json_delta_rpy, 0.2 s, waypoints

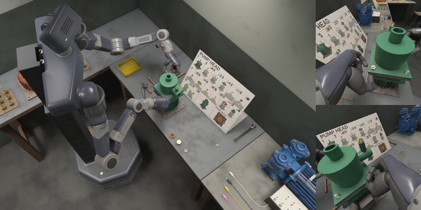R 449 -112 175, 41 62 -67, 84 -55 0, 0, tips 14 43 107, 23 34 96, 6 45 63, -10 43 56, -22 41 51. L 526 23 177, -42 -40 -82, -69 73 0, 14, tips 19 -27 107, 17 -68 107, 6 -44 67, -10 -42 59, -22 -41 53. Base. Camera 186 -903 1466, 14 50 -86, 95 -31 -3

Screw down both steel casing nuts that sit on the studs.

{"right": {"position": {"x": 3.9, "y": -2.8, "z": -2.4}, "rotation": {"roll": -0.1, "pitch": 0.1, "yaw": -0.4}, "thumb": {"thumb_x": 8.3, "thumb_y": 26.0, "thumb_z": -21.3}, "index": {"index_x": 1.0, "index_y": -4.8, "index_z": -1.4}, "middle": {"middle_x": 0.0, "middle_y": 0.5, "middle_z": -1.0}, "ring": {"ring_x": -0.1, "ring_y": 0.6, "ring_z": -1.1}, "little": {"little_x": 0.2, "little_y": 0.5, "little_z": -1.0}}, "left": {"position": {"x": 1.4, "y": -1.5, "z": -0.5}, "rotation": {"roll": 0.1, "pitch": 0.1, "yaw": 0.0}, "grip": 0.14, "thumb": {"thumb_x": -0.7, "thumb_y": 0.0, "thumb_z": -0.2}, "index": {"index_x": 0.6, "index_y": 1.3, "index_z": 0.9}, "middle": {"middle_x": 0.0, "middle_y": -0.1, "middle_z": 5.8}, "ring": {"ring_x": 0.0, "ring_y": 2.6, "ring_z": 3.9}, "little": {"little_x": 1.0, "little_y": 2.1, "little_z": 5.3}}, "base": {"forward": 0.1, "left": -0.1, "turn_left": 0.0}}
